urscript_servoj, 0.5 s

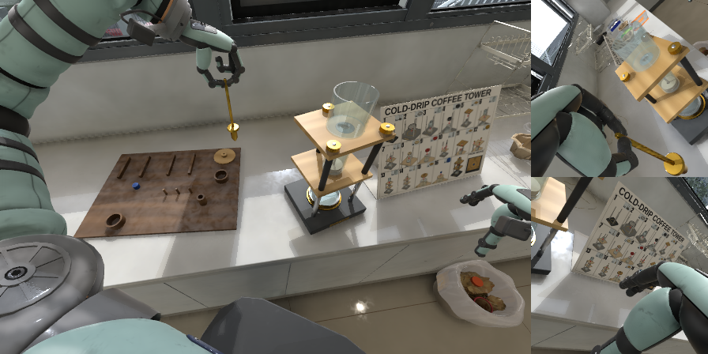R joints 64 84 -44 143 95 -100 107, 399 -226 1053, 0 0 -100, 100 0 0, 81, tips 13 -10 103, 18 89 104, 3 90 105. L joints 67 85 -26 110 133 -90 28, 454 253 1192, 4 -5 -100, -69 72 -6, 0, tips 15 -30 90, 16 -44 92, 6 -38 52. Torso joints 261. Base. Head 22 45. Camera 123 31 1383, 58 27 -77, 37 -93 -4
servoj([1.1214, 1.4714, -0.7763, 2.4930, 1.6602, -1.7383, 1.8647]) # right
rq_move(0) # right
set_thumb([0.013, -0.010, 0.103]) # right
set_index([0.018, 0.089, 0.104]) # right
set_middle([0.003, 0.090, 0.105]) # right
servoj([1.1694, 1.4776, -0.4587, 1.9232, 2.3254, -1.5752, 0.4844]) # left
rq_move(255) # left
set_thumb([0.015, -0.030, 0.090]) # left
set_index([0.016, -0.044, 0.092]) # left
set_middle([0.006, -0.038, 0.052]) # left
set_torso([0.261])
set_base([0.000, 0.000, 0.0000])
set_head([0.3857, 0.7806])

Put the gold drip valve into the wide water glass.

servoj([1.1190, 1.4743, -0.7741, 2.4943, 1.6596, -1.7341, 1.8628]) # right
servoj([1.6459, 1.1895, -0.6602, 1.6191, 2.4125, -1.8436, 0.6460]) # left
set_thumb([0.015, -0.035, 0.087]) # left
set_index([0.017, -0.038, 0.089]) # left
set_middle([0.006, -0.037, 0.053]) # left
